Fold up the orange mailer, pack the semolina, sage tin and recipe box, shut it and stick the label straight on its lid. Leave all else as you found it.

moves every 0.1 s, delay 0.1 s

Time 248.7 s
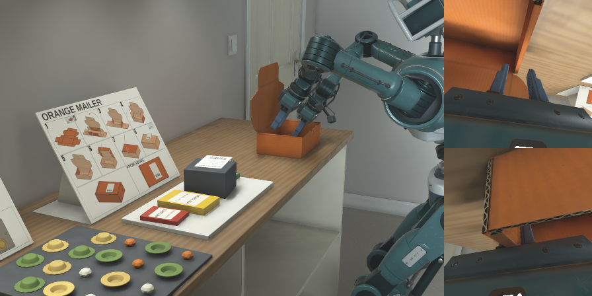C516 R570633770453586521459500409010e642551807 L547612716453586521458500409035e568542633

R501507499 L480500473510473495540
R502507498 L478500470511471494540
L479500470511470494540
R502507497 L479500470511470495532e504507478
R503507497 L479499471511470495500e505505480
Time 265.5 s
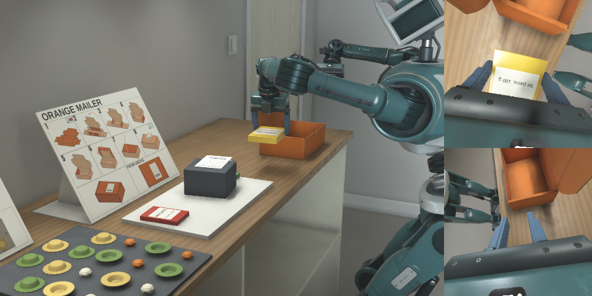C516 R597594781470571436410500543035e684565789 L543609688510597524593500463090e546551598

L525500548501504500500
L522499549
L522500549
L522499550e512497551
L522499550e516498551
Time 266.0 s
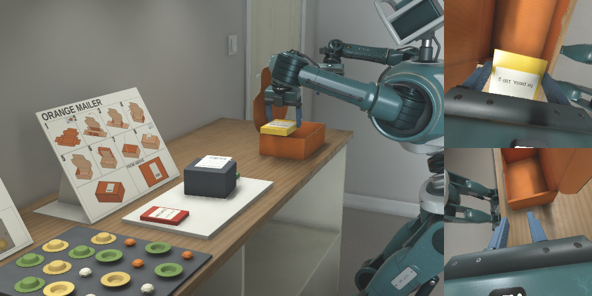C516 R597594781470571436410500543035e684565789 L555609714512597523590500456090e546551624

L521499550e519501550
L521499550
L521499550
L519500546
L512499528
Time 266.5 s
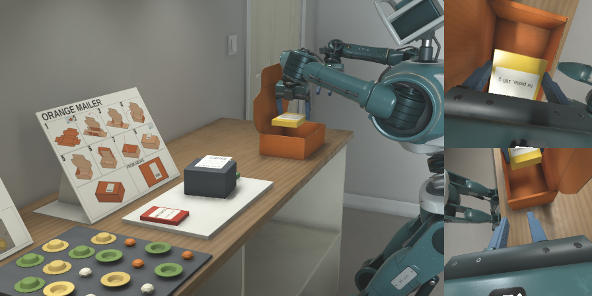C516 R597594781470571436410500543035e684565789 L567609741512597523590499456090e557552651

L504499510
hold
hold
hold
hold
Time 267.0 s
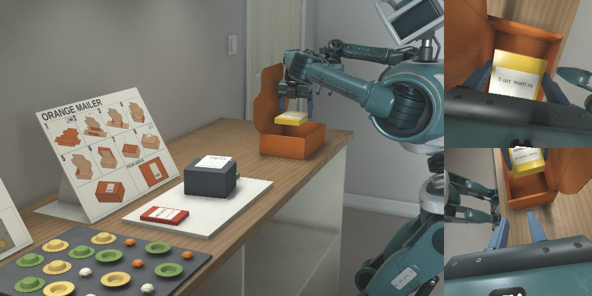C516 R597594781469571436410500543035e684565789 L569609746511596524590500457090e561554658

L501520499
L503542498
L503553499
L501549499
L501535499
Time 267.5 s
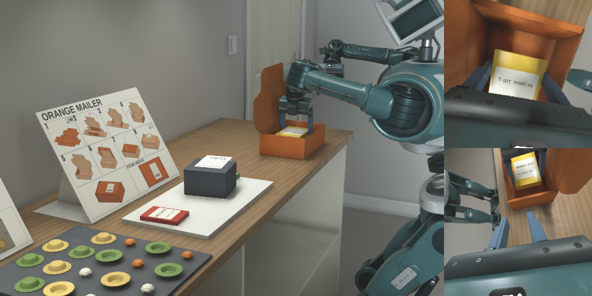C516 R597594781470571436410500543035e684565789 L569626746512596524590500457090e560561658

L501520500500500501516
L500508500
L500503499499500500500
hold
L500496500
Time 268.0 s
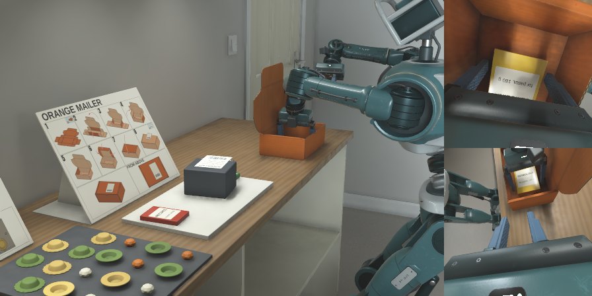C516 R597594781469571436410500543035e684565789 L570634746511597523590500457106e560566659

L500476500
L499455500
L499446498
L497448493e501470491
L490463477
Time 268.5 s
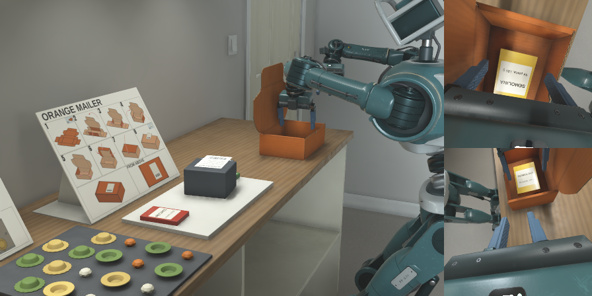C516 R597594781469571436410500543035e684565789 L569613744511597523590500457106e560555657

L483481461500500500489
L479494452
L478500449
L478502448498500500500
L478502448497499500500
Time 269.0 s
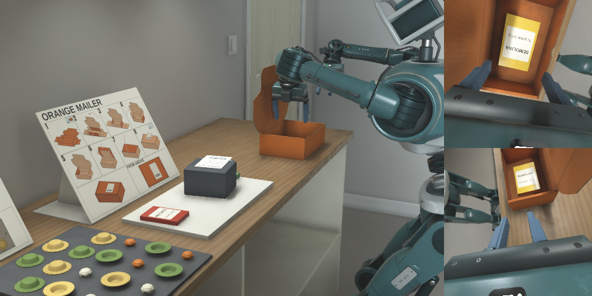C516 R597594781469571436410500543035e684565789 L560608722511597524590501457095e551550638

L477502447496499501500
L477502447495499502500e494495457
L475502449494499502500e497495460
L472502450493498502500e499497462
L468502454494498503500
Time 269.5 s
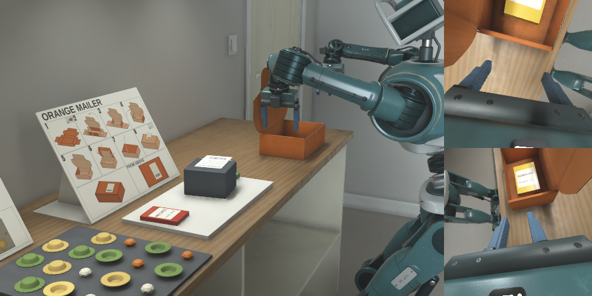C516 R597594781469571436410500543035e684565789 L546609692507599515591500459095e546548609

L463501457494498503500
L460500459493499502500
L459500460494499502500
L459501460494498503500
L459501460494498503500e503501483
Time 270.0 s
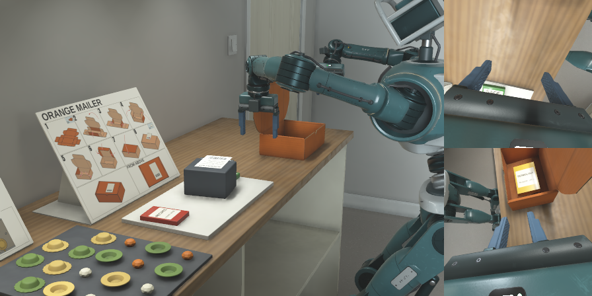C516 R597594781469571436410500543035e684565789 L526609669502600505592500462095e547550595

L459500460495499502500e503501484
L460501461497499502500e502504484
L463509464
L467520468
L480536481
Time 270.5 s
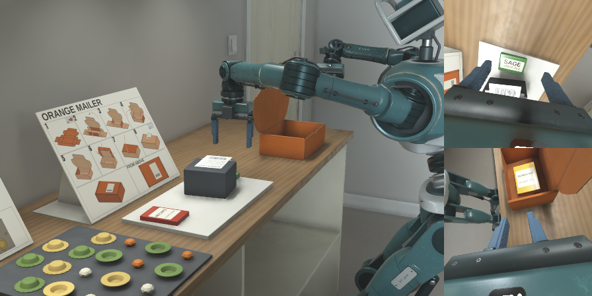C516 R597594781469571436410500543035e684565789 L506613649500600500593500463095e548554587

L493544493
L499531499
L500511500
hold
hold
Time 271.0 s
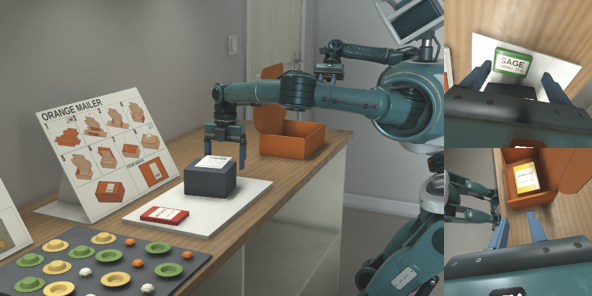C516 R597594781469571436410500543035e684565789 L504625647500600500593500463095e546559586

hold
L491501505500501500500
L483503508500503500500
L483510508
L488515505
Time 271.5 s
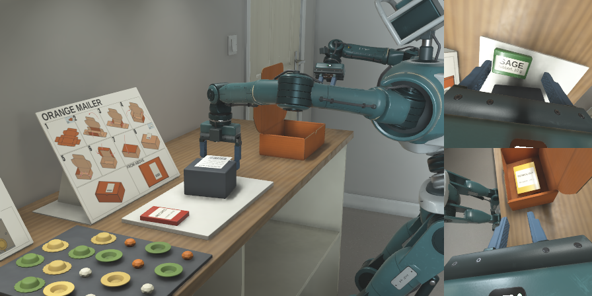C516 R597594781469571436410500543035e684565789 L499627649500600500592500461095e545561591

L494516502
L498513501
L500508500
hold
hold
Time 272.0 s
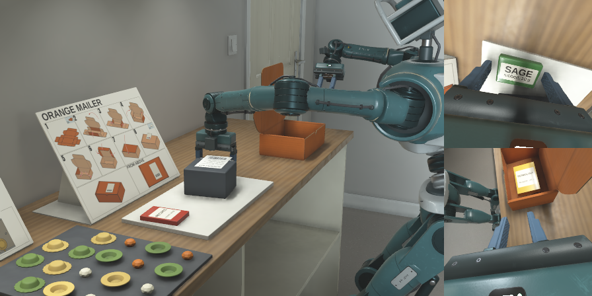C516 R597594781469571436410500543035e684565789 L497633650500600500592500461095e544563593

L500500500500500500460
L500500500500500500460
L500500500500500500460
L500500500500500500460
L500500500500500500460
L500500500500500500490
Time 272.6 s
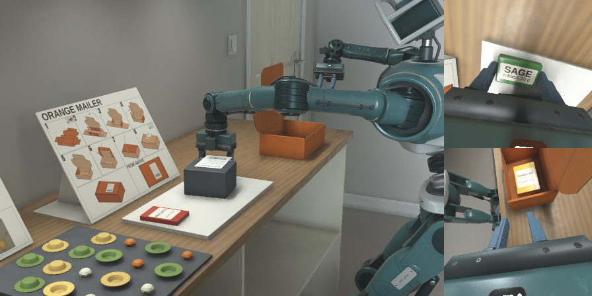C516 R597594781469571436410500543035e684565789 L497633650500600500592500461075e544563593

L500500500500500500490
L500500500500500500490
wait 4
L500478500e502487500
L500456500
L502445501
L505450504
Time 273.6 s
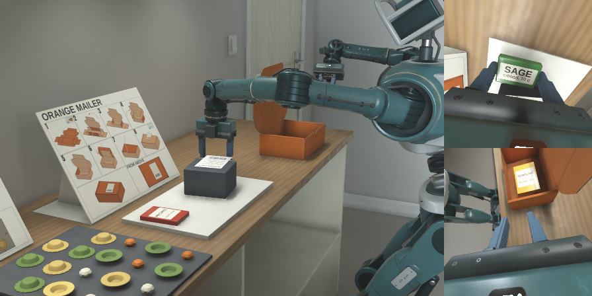C516 R597594781469571436410500543035e684565789 L497621650500600501592501461074e545559593

L517464514
L531480525500501499500
L539492531
L542499533500501500500e501490512
L542502533500501500500
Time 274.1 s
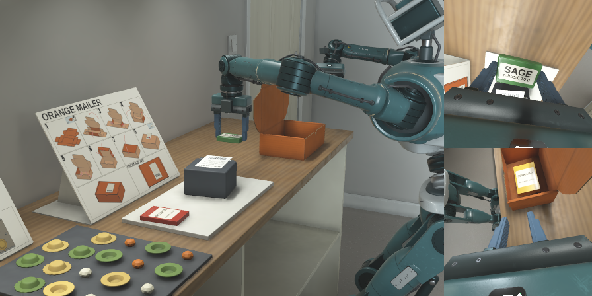C516 R597594781470571436410500543035e684565789 L513607663500600500591500460074e546550596

L542502534
L542501534500501499500
L542501533
L542502533500501500500
L541502533501501500500e503492528
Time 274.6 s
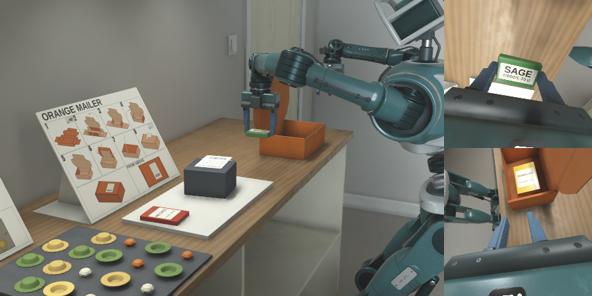C516 R597594781469571436410500543035e684565789 L533608679500600500591500458074e546547605

L539502536e505491533
L535501539500501500500
L529500544
L523500547
L521500549
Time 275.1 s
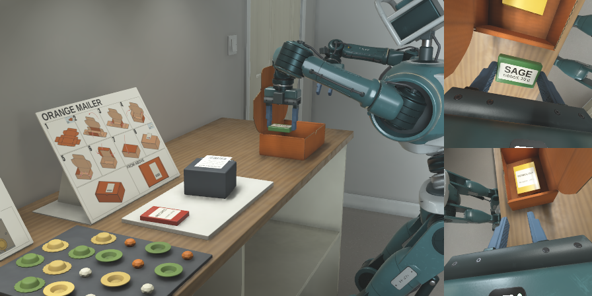C516 R597594781470571436410500543035e684565789 L551609701500600499590500457074e549544624

L520500548
L520500549501501500500
L520500549
L520500550501500500500
L519500546
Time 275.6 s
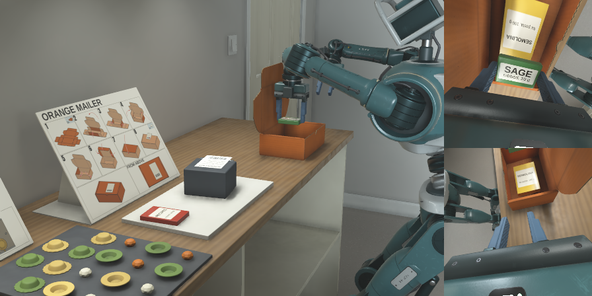C516 R597594781470571436410500543035e684565789 L562609727500600499590499456074e558548650

L512500528
L503499510
hold
hold
hold
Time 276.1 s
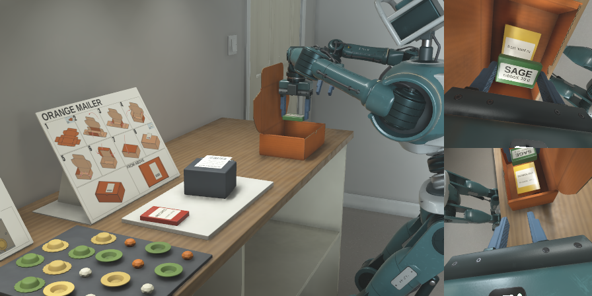C516 R597594781469571436410500543035e684565789 L566609737500600500590500457074e567552663

hold
L499518500
L499536500
L499543501e497517503
L500539500
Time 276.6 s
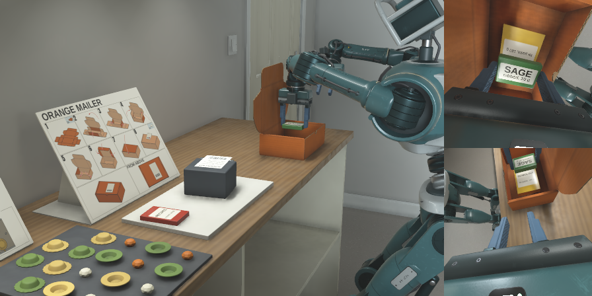C516 R597594781469571436410500543035e684565789 L566619738500600500590500457074e565555663

L501530500
L500518500500500500517
L500508500
hold
L500500500
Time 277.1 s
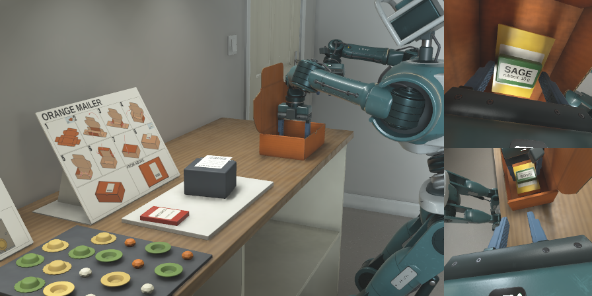C516 R597594781469571436410500543035e684565789 L566630738500600500590500457089e565561664

L500496500
L500477500
L499456499
L496449492
L493455483
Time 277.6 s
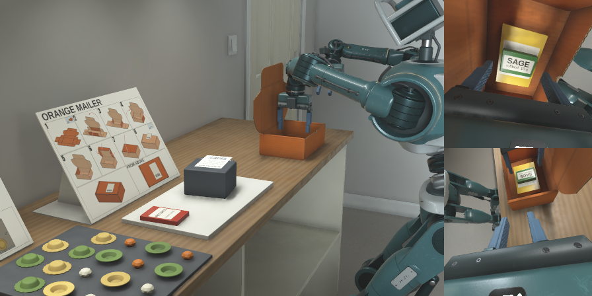C516 R597594781469571436410500543035e684565789 L565617737500600500590500457091e565556663

L486473468
L481491455
L479500449
L479502449
L479502449e481493450
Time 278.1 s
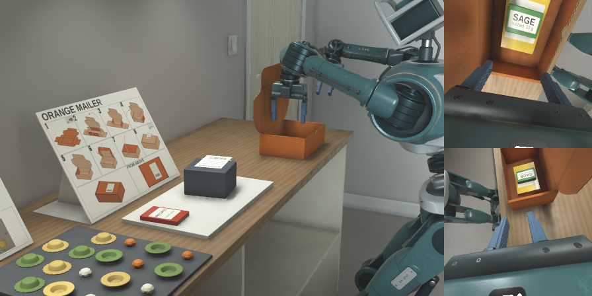C516 R597594781469571436410500543035e684565789 L556608714500600501590500457091e553546639

L478502448e485494450
L477502449e488497450
L475502449
L473502452500496500500
L470501453501492501500
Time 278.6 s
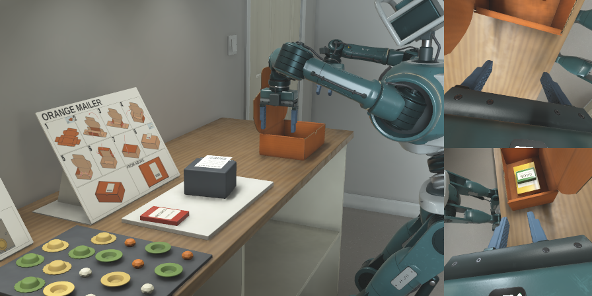C516 R597594781469571436410500543035e684565789 L545609689500600501590500457091e548544617

L469500454502484501500
L468500454503478501500
L468500455504475501500e507503455
L468500455504474502500
L468500455504474502500
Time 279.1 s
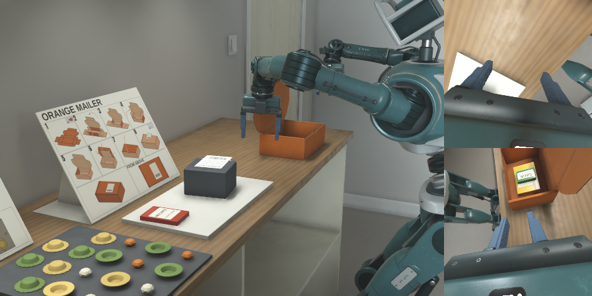C516 R597594781469571436410500543035e684565789 L527609662496600507600505497091e550548586

L468500455503474501500
L468500454503474501500
L468500455504475502500
L467500454504474502500e514508472
L467500454504474502500e513508476
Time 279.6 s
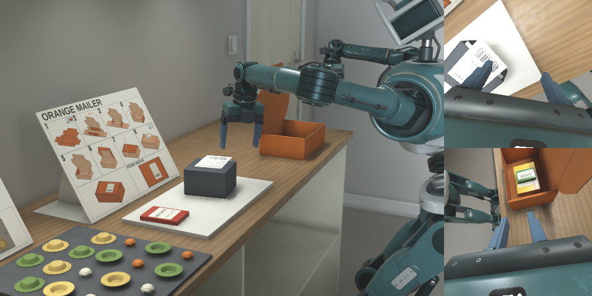C516 R597594781469571436410500543035e684565789 L510609637489599511590505544091e557553568

L468500454504474502500e512509479
L468500454504475502500e511509482
L468500455504475502500e509508486
L468500455503474502500e507507489
L468500454503474502500e505506492
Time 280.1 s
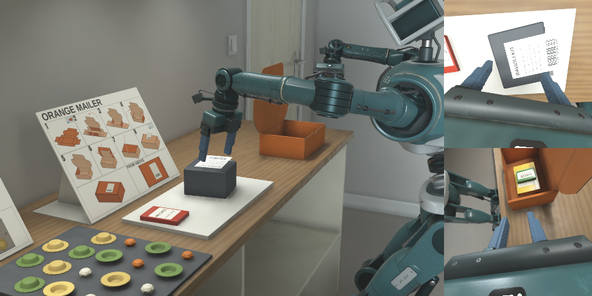C516 R597594781469571436410500543035e684565789 L495609614481598511562503578091e562557560

L469500454504476502500e503504495
L468500453503483502500
L468499455501492501500
L469500456500497500500
L469501456
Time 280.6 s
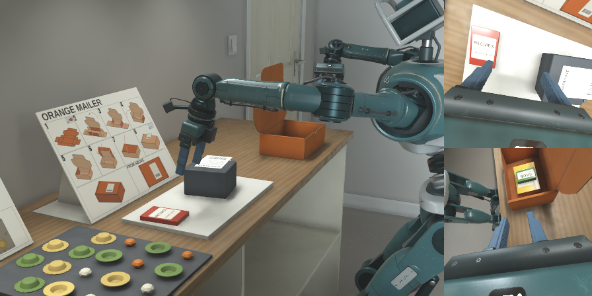C516 R597594781469571436410500543035e684565789 L478609589476597510535499594091e563560558

L471509459
L475520465
L484536479
L494545493
L499532500499501501500
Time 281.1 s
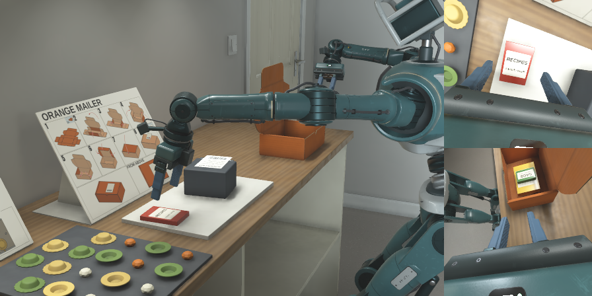C516 R597594781469571436410500543035e684565789 L467620572476597510535499594091e555564567

L500511501
hold
hold
L499504500
L498508500
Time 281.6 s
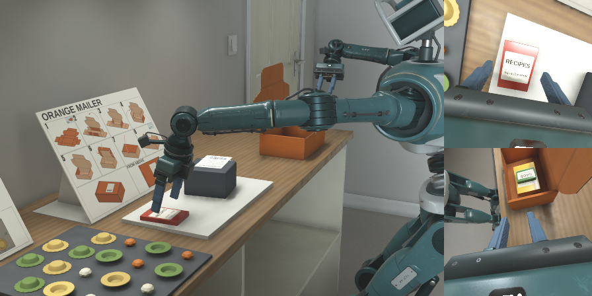C516 R597594781469571436410500543035e684565789 L467626572476597509535500594091e555567567

L498514500
L499518501
L500513501
L500505500
hold
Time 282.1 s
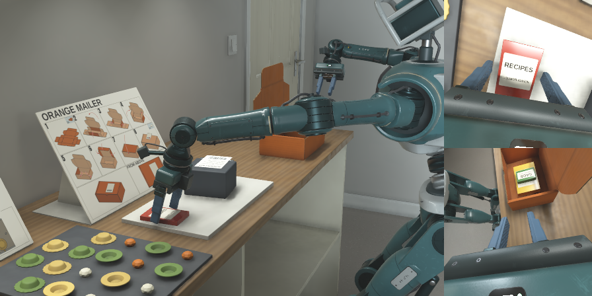C516 R597594781469571436410500543035e684565789 L466632572476597509535500594091e554570568

L500500500500500500460
L500500500500500500460
L500500500500500500460
L500500500500500500460
L500500500500500500460
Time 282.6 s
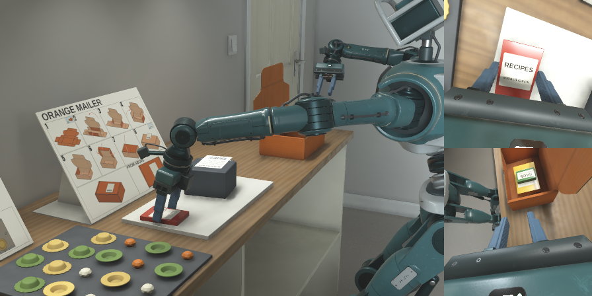C516 R597594781469571436410500543035e684565789 L466632572476597509535500594070e554570568

L500500500500500500490
L500500500500500500490
L500500500500500500490
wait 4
L500477500
L500454501e502480500
L502443503e503475501
L506448508
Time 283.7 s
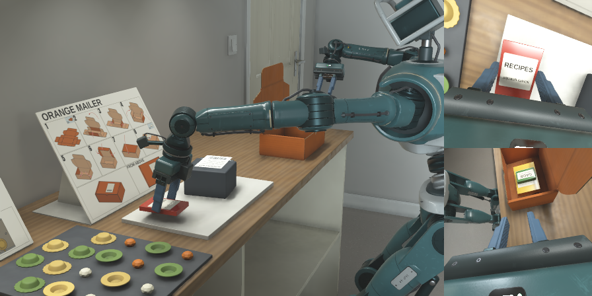C516 R597594781470571436410500543035e684565789 L466623572476597509535500594069e554566567

L515466521
L524483534
L529494542500506500500
L531499546501514499500
L532501547501520499500
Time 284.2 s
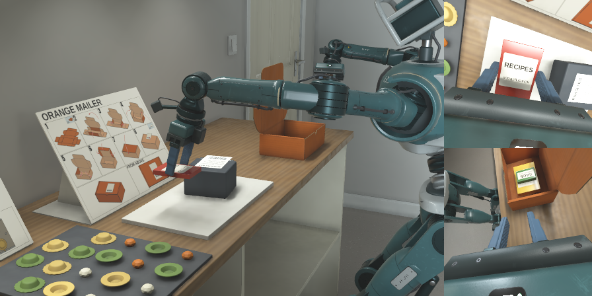C516 R597594781469571436410500543035e684565789 L477607588476596510541501591069e562559559

L533501548501523499500
L532502547500524499500e502499498
L532502548500524500500e500496501
L533501548501524500500e498496503
L533501547501524499500e496496506
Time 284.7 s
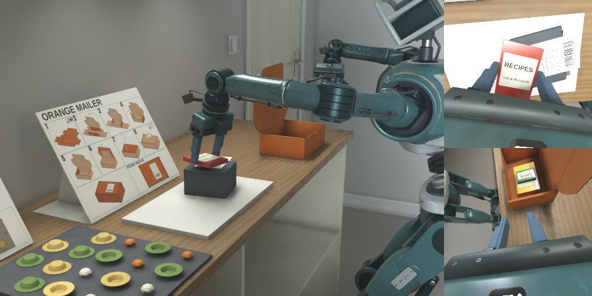C516 R597594781470571436410500543035e684565789 L494607613482597519575501566069e563559558

L532501547500524499500e493495510
L532501546500524500500e491494513
L533501547501524500500e490493515
L533501546501524499500
L532500546500524499500
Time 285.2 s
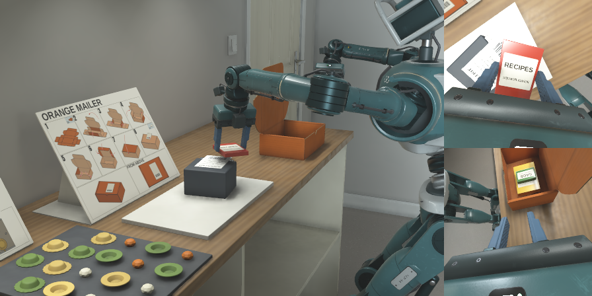C516 R597594781469571436410500543035e684565789 L509608636491597524595501531069e559556563

L532500546500524500500
L533501546500524500500
L533501545501524500500e487492531
L533501545501524500500e488491534
L533500545500523500500e488493537
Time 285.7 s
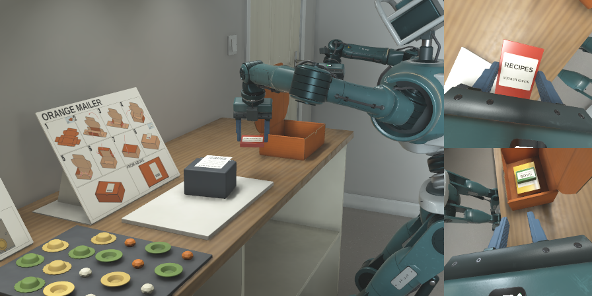C516 R597595781470571436410500543035e684565789 L528608663504597525598500482069e550551581

L533500546500519499500e489494540
L532500546500514500500e492493541
L531501546501508500500e495493542
L530500547
L526500547
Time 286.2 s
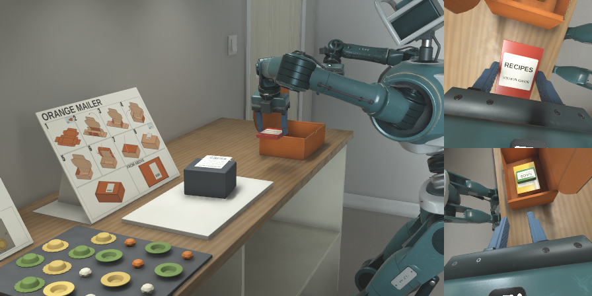C516 R597594781470571436410500543035e684565789 L544609686511597523590500457069e546548599

L523500549
L522500551
L521500551
L521499550
L521499550e516501548
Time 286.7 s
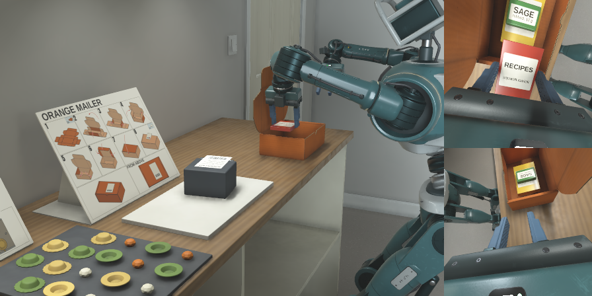C516 R597594781469571436410500543035e684565789 L556609713511597523590500457069e548547626

L520500550e520502549
L520500549
L513500531
L504499511
hold
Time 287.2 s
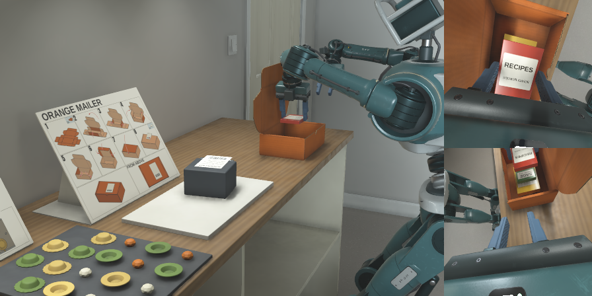C516 R597595781469571436410500543035e684565789 L566609738511597523590500457069e557550650

hold
hold
L500500500
L500506500
L500519500
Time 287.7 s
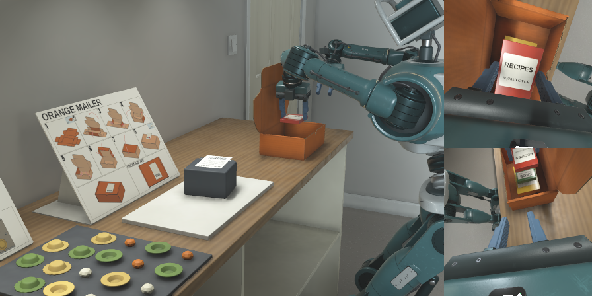C516 R597594781469571436410500543035e684565789 L566609738511597524590500457069e557550650

L500529500500501500500
L500533500
L500529500
L501521500
L500513499500500500540
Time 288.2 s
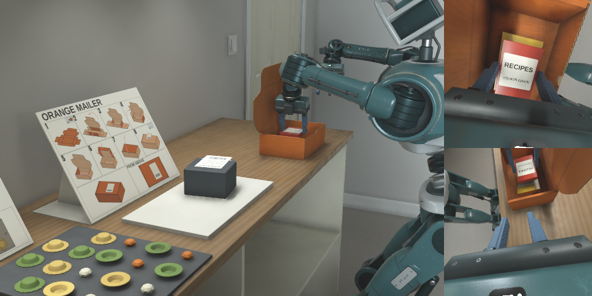C516 R597594781469571436410500543035e684565789 L566624738512597523590500456069e555557651

L500505500500500500540
L500501500500500500539
L500500500
hold
hold
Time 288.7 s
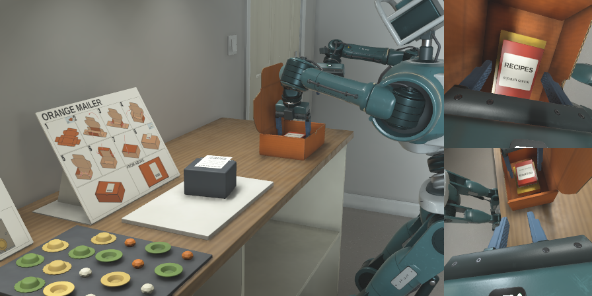C516 R597594781469571436410500543035e684565789 L566626738511597524590500456099e555558652

hold
hold
R492499505500502500515 L497500495497500502500
R474497515500507500500 L491500486491500505500
R460495522500511500500 L486499478486500507500
